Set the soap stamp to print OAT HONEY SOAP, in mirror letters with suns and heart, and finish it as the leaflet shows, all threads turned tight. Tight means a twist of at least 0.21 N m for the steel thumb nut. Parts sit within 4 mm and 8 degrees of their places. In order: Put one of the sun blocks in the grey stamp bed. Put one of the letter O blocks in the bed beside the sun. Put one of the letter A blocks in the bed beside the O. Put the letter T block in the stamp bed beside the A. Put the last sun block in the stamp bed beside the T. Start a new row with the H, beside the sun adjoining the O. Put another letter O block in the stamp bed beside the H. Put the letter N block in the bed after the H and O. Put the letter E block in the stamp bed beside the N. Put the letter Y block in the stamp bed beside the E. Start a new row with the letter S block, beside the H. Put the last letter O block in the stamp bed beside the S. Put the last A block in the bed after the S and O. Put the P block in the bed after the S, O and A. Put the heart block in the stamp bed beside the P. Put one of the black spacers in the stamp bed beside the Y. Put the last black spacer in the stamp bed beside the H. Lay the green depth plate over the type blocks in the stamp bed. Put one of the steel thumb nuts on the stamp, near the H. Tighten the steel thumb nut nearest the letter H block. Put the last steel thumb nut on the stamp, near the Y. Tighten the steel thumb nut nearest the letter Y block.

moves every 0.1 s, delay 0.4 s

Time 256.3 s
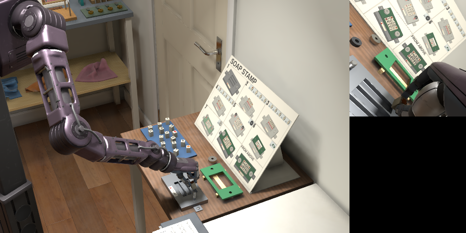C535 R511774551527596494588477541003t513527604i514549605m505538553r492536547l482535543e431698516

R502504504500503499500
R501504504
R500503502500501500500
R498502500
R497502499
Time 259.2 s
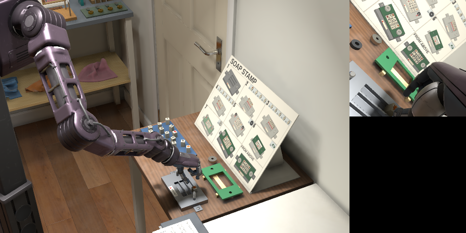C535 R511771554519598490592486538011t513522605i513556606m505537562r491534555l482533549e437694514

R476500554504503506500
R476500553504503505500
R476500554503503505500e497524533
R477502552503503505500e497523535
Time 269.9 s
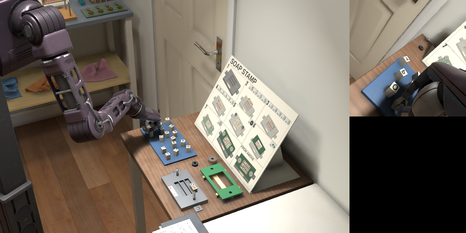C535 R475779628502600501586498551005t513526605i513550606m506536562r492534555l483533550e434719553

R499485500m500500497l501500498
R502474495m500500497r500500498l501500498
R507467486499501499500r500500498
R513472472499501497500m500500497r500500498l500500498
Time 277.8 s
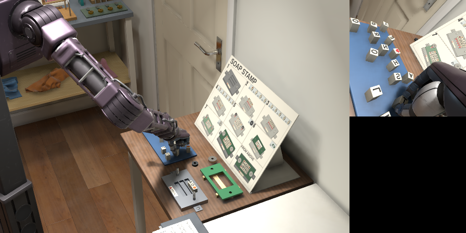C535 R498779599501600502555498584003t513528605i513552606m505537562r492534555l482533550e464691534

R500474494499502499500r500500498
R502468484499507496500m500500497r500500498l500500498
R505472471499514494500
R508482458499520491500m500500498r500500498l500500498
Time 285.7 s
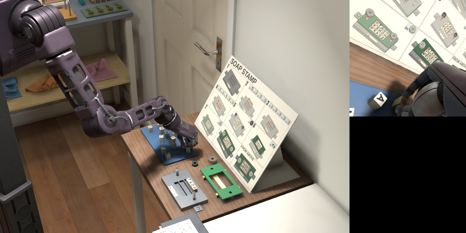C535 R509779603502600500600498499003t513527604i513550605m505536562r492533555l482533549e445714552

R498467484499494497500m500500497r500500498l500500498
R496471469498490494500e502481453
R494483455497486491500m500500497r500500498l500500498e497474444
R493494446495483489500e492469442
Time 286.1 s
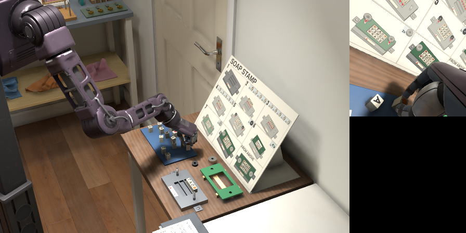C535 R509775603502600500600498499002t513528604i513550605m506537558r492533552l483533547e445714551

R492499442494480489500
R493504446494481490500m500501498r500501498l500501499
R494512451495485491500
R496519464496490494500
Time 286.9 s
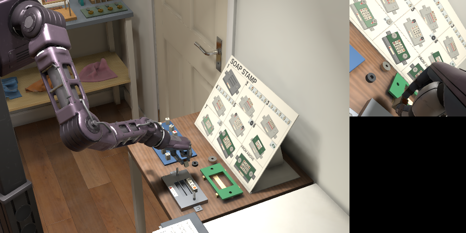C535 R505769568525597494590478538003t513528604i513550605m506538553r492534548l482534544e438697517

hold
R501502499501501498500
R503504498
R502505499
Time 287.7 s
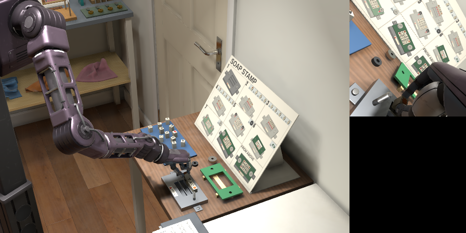C535 R506776564529596494588476541003t513528604i513550605m506538553r492534548l482534544e433701519

R502503502496501508500
R503502502496501508500
hold
hold
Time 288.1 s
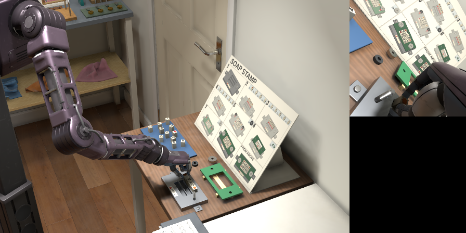C535 R505777564528596494588476541003t513528604i513550605m506538553r492534548l482534544e432702520

hold
hold
Rt501505499i501494499r500501500
Rt499500500i500499500r500500499
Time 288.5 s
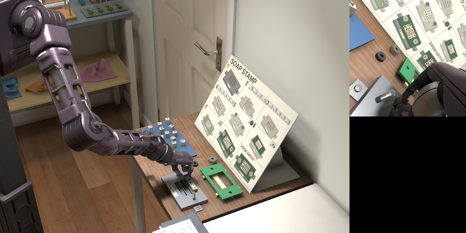C535 R506778564520597490590485540003t513528604i513550605m506538553r492534548l482534544e439699520

Rt500498500i500502500r500499500
Rt500496500i500504500r500499500
hold
Rt500498500
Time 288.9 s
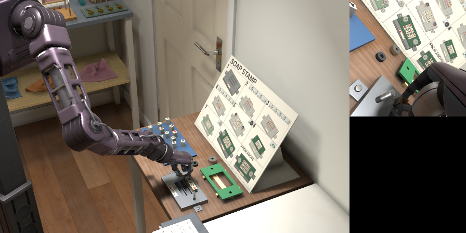C535 R506778564520597490590485540003t513528604i513550605m506538553r492534548l482534544e439699520

Rt500499500i499502500m500499504r500500502l500499502
Rt500499500m500498506r500501504l500499504
R499494501m500499506r500500504l500499504
R499485501
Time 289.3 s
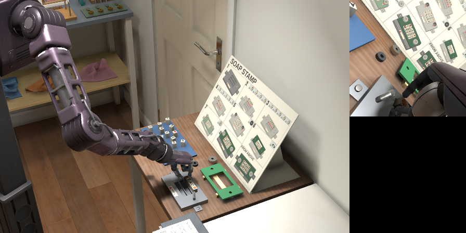C535 R506778564520597490590485540009t513524604i513554606m506538553r492534548l482534544e439699520

R498477508500499500500r500500503
R496474521500498502500m500500502l500500501e516484494
R492479537501497504500r500500503l500500501e520490503
R490489550502495505500l500500501e521501515
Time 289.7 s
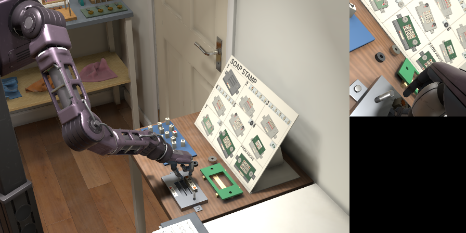C535 R506777564520597490590485540010t513523604i513556606m506536559r492534552l482533547e439698519

R489497557502494506500m499500502l501500502e518511524
R488499559503493507500
R488499559503493508500m500501501
R487499559503493508500
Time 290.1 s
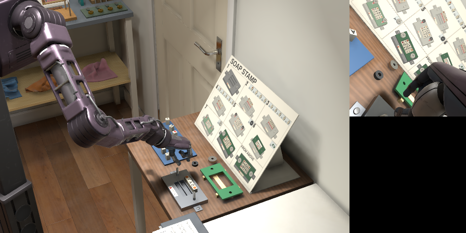C535 R504769571518598491590487542010t513523604i513556606m506536560r492534554l482533548e444693517

R488502556503493507500
R489506552503494505500
R492512540503496504500
R494517524
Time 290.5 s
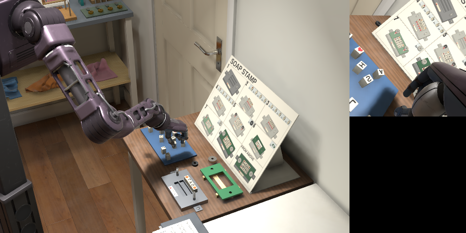C535 R500768597509600496586494551010t513523604i513556606m505536562r492534556l482533550e450699528

R497517510501499501500
hold
hold
hold
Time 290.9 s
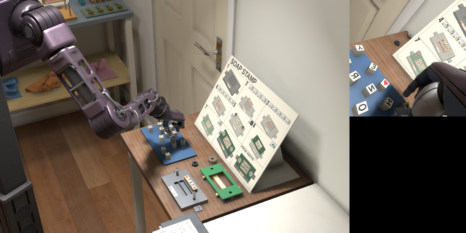C535 R496771616502600500583498556010t513523604i513556606m506537562r492534556l482533550e453706541

hold
hold
R499506501
R499511500500501500500
R499511500
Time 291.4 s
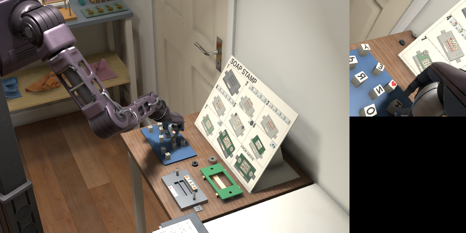C535 R496775617502600501582498557010t513523604i513556606m506537562r492534556l482533550e452708545

R499506500
R499503501
hold
hold
hold
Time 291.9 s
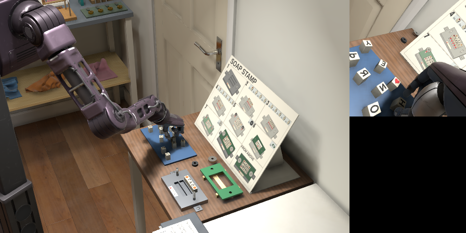C535 R496778617502600501583498556010t513523604i513556606m506537562r492534556l482533550e451709546

Rt500504500i501494500
hold
Ri501494500
Rt500503500i500494499
Rt500501500i500497499
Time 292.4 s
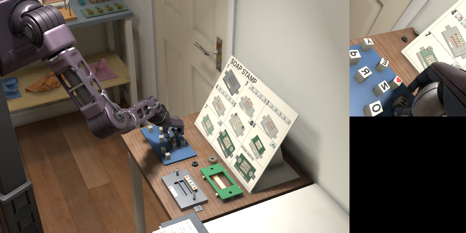C535 R496779617502600501583498556010t513523604i513556606m506537562r492534556l482533550e450709546

Rt501506498i501493497m500500499r500500499l500500499
Rt501511496i502490496m500500497r500500497l500500498
Rt501512496i502489496
R500494500m500500497l500500498
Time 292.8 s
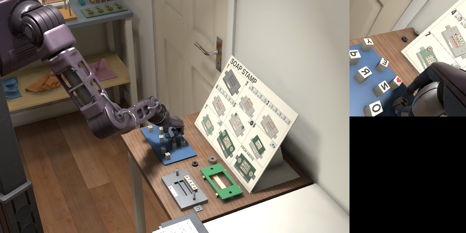C535 R496779617502600501583498556005t513526605i513550606m506537562r492534556l482533550e450709546

R499484500m500500497r500500498l501500498
R501473495500497499500r500500498
R502468485499492498500m500500497r500500498l500500498
R504472471498484497500
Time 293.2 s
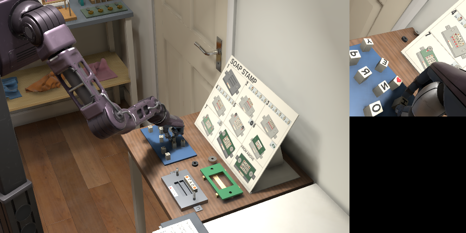C535 R496779617502600501583498556003t513527604i514549605m506537559r492534553l482533548e450709546

R506483458497477496500m500500498r500500498l500500498e526450460
R508493450496472496500m500500498r500500498
R509499447495468495500
R508500452495469496500m500501498r499501498l500501498
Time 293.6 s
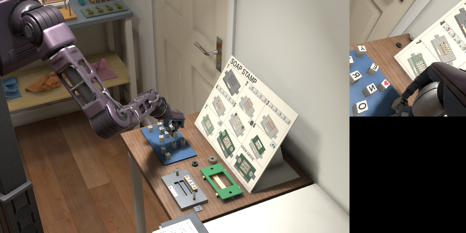C535 R497769613504600500579497562003t513527604i514549605m506537556r492533551l482533546e453705540

R506500461495473496500
R505499468495477497500
R504499472496480497500
R505499473496482497500
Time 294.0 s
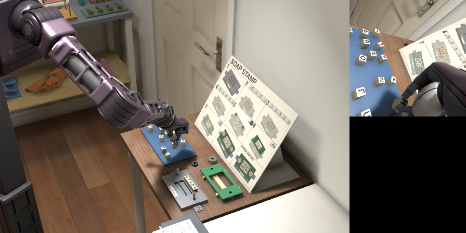C535 R500766594511599497549497587003t513527604i514549605m506537554r492533549l482533545e463685526

R504500473496483498500r500501500l500501500
R503499473495483498500
R502500471494482498500
R504501462493477498500
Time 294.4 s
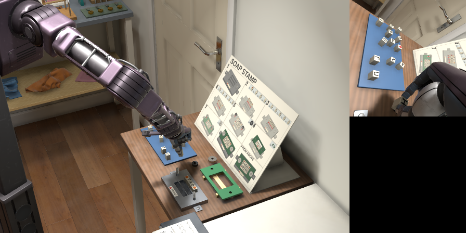C535 R502766581516599496519501598004t513527604i514549605m506538553r491534548l482534543e471670526

R506503453492474498500
R506508451491475498500t502511497r500501499
R505515458493480498500
R503522475495488498500
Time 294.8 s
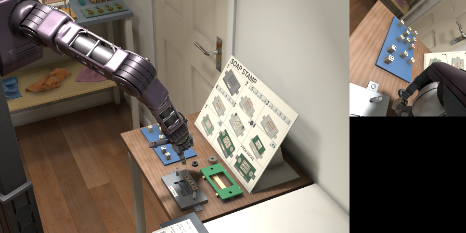C535 R504765570521598494495507600004t513527604i514549605m506538553r492535548l482535543e475663528

R501524490497494499500
R499516499
R499506501
hold
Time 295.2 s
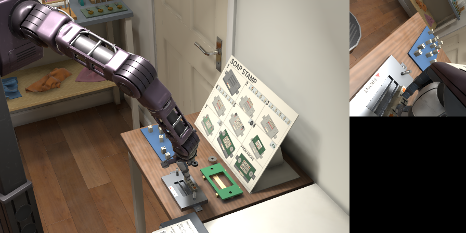C535 R506768553525596492467517593003t513527604i514549605m506538553r492536547l482535543e475663529

hold
R500502502500501500500
R502504503500502500500
R501505503
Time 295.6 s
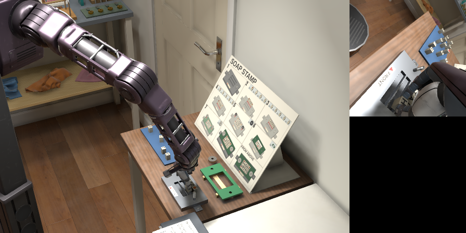C535 R507775550527596491462519591003t513527604i514549605m506538553r492536547l482535543e475670532

R500503501500501499500
R497502500
R496501499500500500500
R498502500498501505500
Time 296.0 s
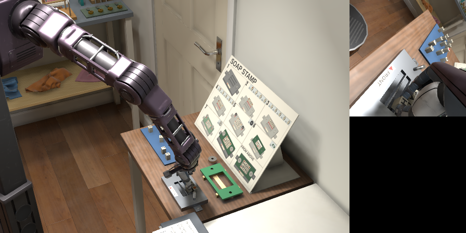C535 R507776550526596491464519591003t513527604i514549605m506538553r492536547l482535543e475671533

R502503502496501509500
R503502503496501507500
R501501502498500503500
hold
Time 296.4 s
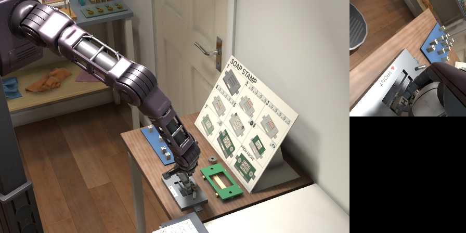C535 R507777550526596490464519591003t513527604i514549605m506538553r492536547l482535543e474672533

hold
hold
Rt501506498i501495498
Rt501500500i500499500
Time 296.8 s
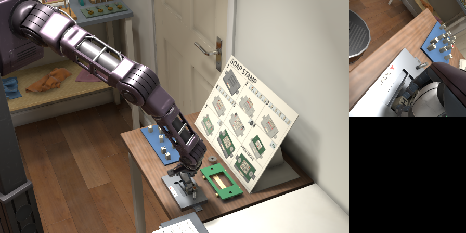C535 R508778551518597487463519591003t513527604i514549605m506538553r492536547l482535543e475675537

Rt500498500i500502500
Rt500496500i500504500
hold
Ri500504500
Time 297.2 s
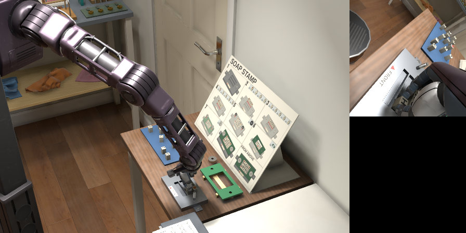C535 R507778550518597487463519591004t513527604i514549605m506538553r492536547l482535543e475675537

Ri499503500m500499504r500500503l500498502
Rm500498506r500499503l500499502
R499493501m500498506r500498506l500498504
R499482501r500500504l500500503
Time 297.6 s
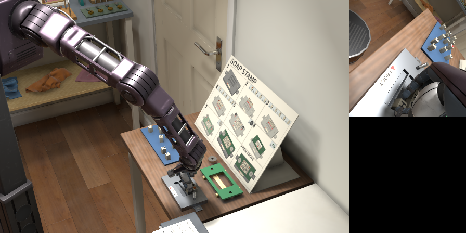C535 R507778550518597487463519591009t513523604i514553605m506538553r492536547l482535543e475675537

R496475509501501501500m500500503r500500503
R490474524502503501500r500500502l501500501
R485480541503506502500l500500501
R482489553504508503500m499501502r500500502l500500501
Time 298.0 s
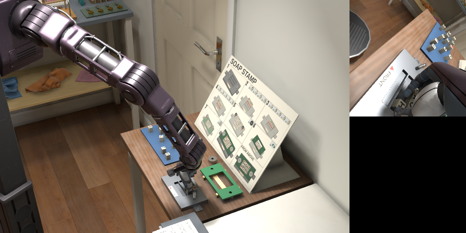C535 R507777551519597487463519591010t513523604i513556605m506536559r492534551l482533546e476674536

R480496560505510504500r500500501l500500501
R479499562506511504500r500500501
R479499561506512505500l501500501
R478499562506512505500
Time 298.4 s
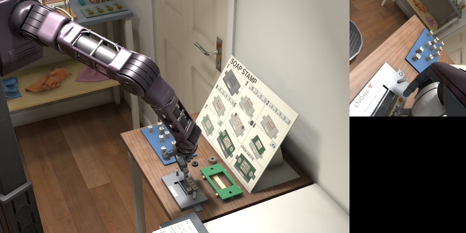C535 R504768561516598489468516593010t513523604i513556605m506536561r492534554l482533548e477664532

R478499561505512505500
R478499561505511505500l500499501
R479501559505510504500
R481505555504508503500
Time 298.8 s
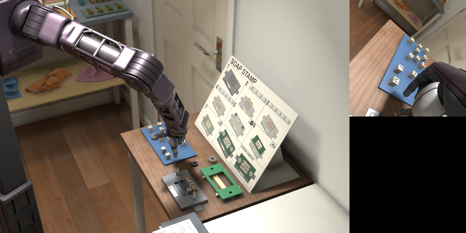C535 R496768586509599494482507598011t513523604i513556605m505537562r492534555l482533549e479665537

R485511543502506503500
R491518526501504502500
R495518511
hold
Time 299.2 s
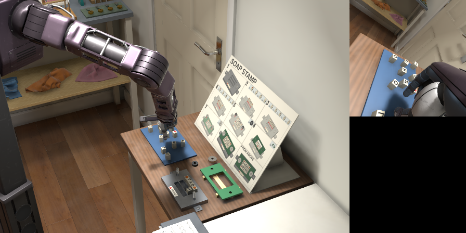C535 R488769610502600500497500600011t513523604i513556605m505537562r492534555l482533550e482670548

hold
hold
hold
R499505501501498500500
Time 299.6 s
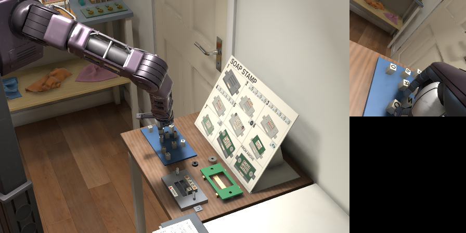C535 R485775620500600501502499600011t513523604i513556605m505537562r492534555l482532550e481677557

R499511501501496500500
R498511500500496500500
R499507500
hold
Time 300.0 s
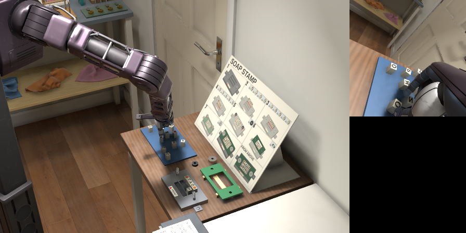C535 R485775619500600501501499600011t513523604i513556605m505537562r492534555l482532550e481678557

hold
hold
Rt499503500i500496500
hold
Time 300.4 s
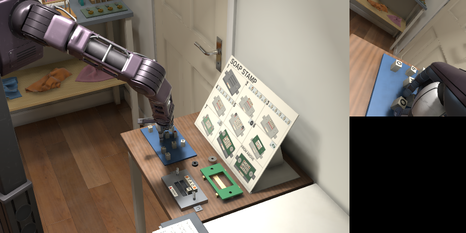C535 R485779620500600502497498600011t513523604i513556605m505537562r492534555l482532550e480681558

Rt500503500i500495500
Rt500503500i500495500
Ri500495500
Rt500501501i500498500
Rt501503499i501496498
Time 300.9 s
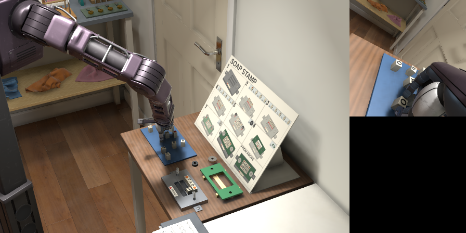C535 R485779620500600502497498600007t512525604i513553605m505537562r492534555l482532550e480682558

Rt501508498i501492497m500500497r500500498l500500498
R499498500t501512496i502489496l501500498
R499489501r500500497
R500478499500500499500t501512496m500500497l501501498
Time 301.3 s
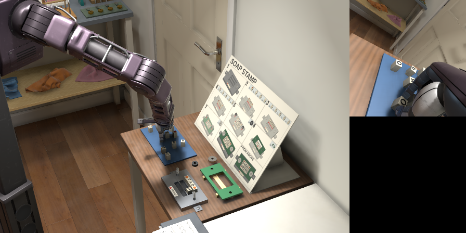C535 R485779620500600502497498600005t512526605i513550606m505537562r492534555l482532550e480682558

R503469488499498498500i502489496r500500498
R507468474499496497500m500500497r500500498l500500498
R512477458498494496500r500500498l500500498
R516489447497491494500m500500498r500500498
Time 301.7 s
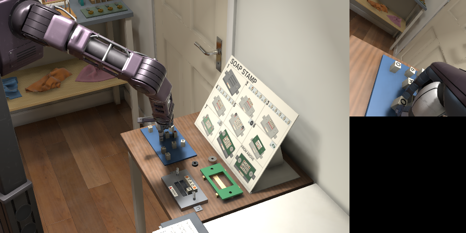C535 R485776620500600502497498600003t513527604i514549605m505537560r492534553l483533548e480680558

R518497441496489493500
R518499439496488493500m500500498r500500498l500500498
R518500439495488492500
R519500440495488492500m500500498r500501498l500501499
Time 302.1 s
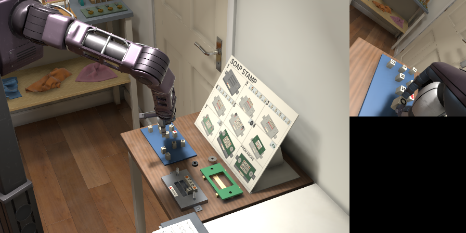C535 R489766608505600500491500600003t513527604i514549605m505537557r492534551l482533546e483669550

R519500440495489492500
R518501442495490493500
R516507447495492495500
R514514454496493496500t502511497m500501499r499501499l500501499
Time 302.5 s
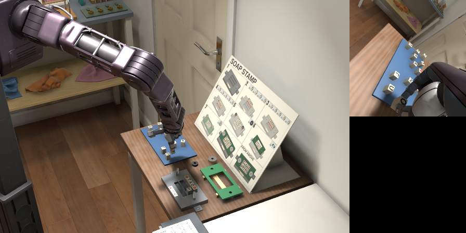C535 R496766583516599496476508597003t513527604i514549605m505537555r492534549l482533544e479664536

R509522471497496497500
R503524488
R500517499
R499506501
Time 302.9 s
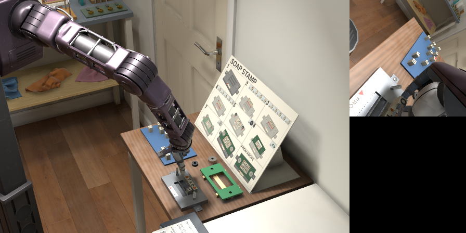C535 R503767560524597492464516592003t513527604i514549605m505537554r492535548l482534544e475662529

hold
hold
R502501499501501499500
R504504498501502498500
